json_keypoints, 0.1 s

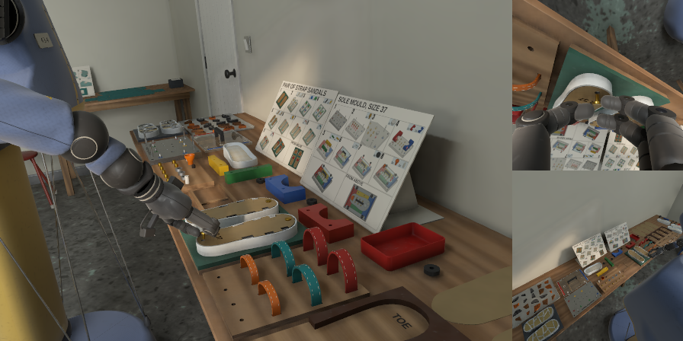R 578 -499 47, 47 46 -76, -70 71 0, 6, tips 0 -17 159, 15 14 161, -15 9 159. Base. Camera 672 -1404 474, 3 95 -32, 99 -7 -9
{"arm": {"points": [521.9, -553.8, 137.4, 586.9, -507.7, 46.8, 568.8, -489.4, 46.8], "thumb": [0.0, -16.6, 158.7], "index": [15.2, 13.9, 160.7], "middle": [-15.2, 9.5, 159.2]}, "base": [0.0, 0.0, 0.000]}

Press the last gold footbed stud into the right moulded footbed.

{"arm": {"points": [520.8, -554.3, 135.7, 583.9, -506.2, 45.1, 569.9, -491.9, 45.1], "thumb": [0.0, -13.5, 157.2], "index": [15.2, 9.6, 158.6], "middle": [-15.2, 9.5, 159.0]}}
